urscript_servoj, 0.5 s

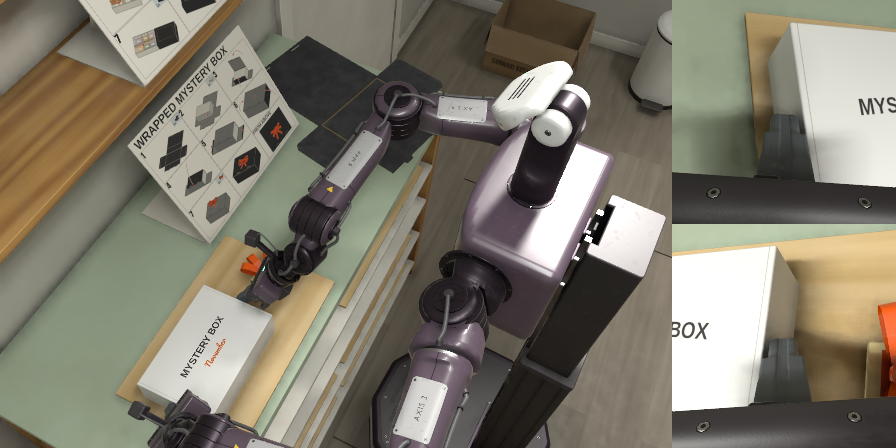R joints 89 -15 -98 75 -57 -31 -17, 489 266 968, 53 37 -76, 26 -93 -26, 0. L joints 72 103 -86 96 -40 22 -90, 466 526 969, 58 -28 -76, -11 -96 27, 0. Torso joints 742. Base. Camera -6 736 2192, 29 -49 -82, -86 -51 0
servoj([1.5611, -0.2599, -1.7153, 1.3164, -0.9882, -0.5402, -0.2970]) # right
rq_move(255) # right
servoj([1.2638, 1.7957, -1.5041, 1.6798, -0.6960, 0.3836, -1.5638]) # left
rq_move(255) # left
set_torso([0.742])
set_base([0.000, 0.000, 0.0000])

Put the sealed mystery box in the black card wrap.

servoj([1.6471, -0.2207, -1.5955, 1.3786, -1.1125, -0.4949, -0.2560]) # right
rq_move(254) # right
servoj([1.3012, 1.8247, -1.3407, 1.7424, -0.8795, 0.3937, -1.5261]) # left
set_base([0.000, 0.000, 0.0001])
